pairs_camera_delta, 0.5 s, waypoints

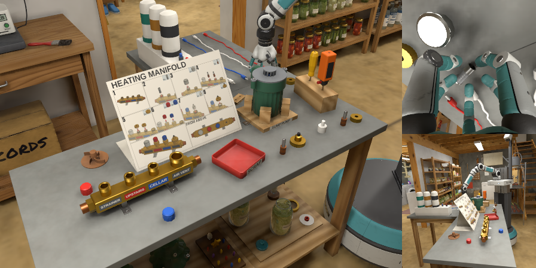R 278 -261 1618, 5 81 59, -65 -42 63, 48, tips 0 -32 146, 29 -10 146, 19 26 146, -19 26 146, -29 -10 146. Base. Camera 783, -4 -81 -59

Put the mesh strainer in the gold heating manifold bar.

position x=+1 y=+11 z=+8 rotation rx=+0.0 ry=-0.1 rz=+0.1 grip=-2 thumb thumb_x=+0 thumb_y=+2 thumb_z=+0 index index_x=-2 index_y=+1 index_z=+1 middle middle_x=-2 middle_y=-3 middle_z=+1 ring ring_x=+1 ring_y=-2 ring_z=+1 little little_x=+2 little_y=+1 little_z=+1
